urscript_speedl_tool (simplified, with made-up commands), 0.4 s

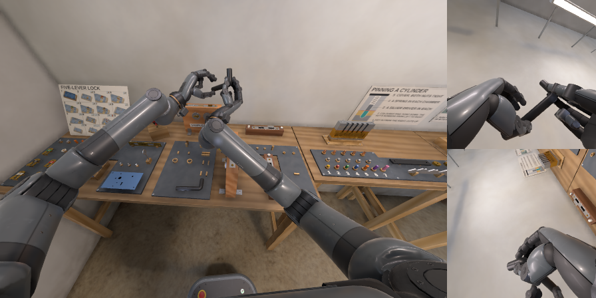R 24 211 551, -12 -72 69, 78 36 51, 9, tips 17 33 122, 25 59 124, 6 59 124, -14 42 56. L -46 244 592, 79 32 51, -2 86 -51, 32, tips 16 -22 124, 26 -71 125, 6 -71 124, -13 -40 66. Base. Camera 612, 0 71 70, 100 0 0

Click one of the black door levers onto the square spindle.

right: speedl(in_tool([0.004, 0.017, -0.024, 0.11, -0.14, -0.01]), a=5)
right: rq_move(255)
right: set_thumb([0.000, 0.000, 0.000])
right: set_index([0.000, 0.000, 0.000])
right: set_middle([0.000, 0.000, 0.000])
right: set_ring([0.000, 0.000, 0.000])
left: speedl(in_tool([0.001, -0.001, -0.080, 0.00, 0.00, 0.00]), a=5)
left: rq_move(169)
left: set_thumb([0.000, 0.000, 0.000])
left: set_index([0.000, 0.000, 0.000])
left: set_middle([0.000, 0.000, 0.000])
left: set_ring([0.000, 0.000, 0.000])
set_base([0.000, 0.000, 0.002])
